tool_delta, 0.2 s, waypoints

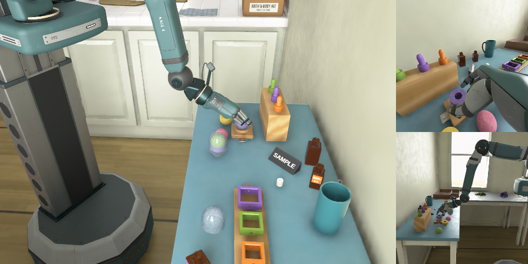R 130 558 873, 58 72 37, 54 1 -84, 34, tips 15 13 124, 15 80 125, 6 44 73. Camera 617, -1 57 82, 100 2 0

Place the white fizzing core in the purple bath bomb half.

R501501498500500500497t500506500i500494500m500500501
